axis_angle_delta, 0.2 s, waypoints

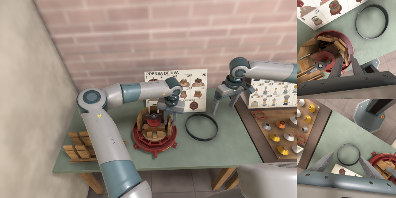R 546 -210 248, 0 0 -100, -24 97 0, 108. L 554 68 181, 0 0 -100, -43 -90 0, 32. Base. Camera 30 228 925, 70 -7 -71, -15 -99 -5

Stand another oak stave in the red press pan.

right position: 0.0 0.1 0.1
left position: 0.0 0.1 4.3; rotation: 0.81 -0.57 -0.15 0.2
base: 0.0 0.0 0.0
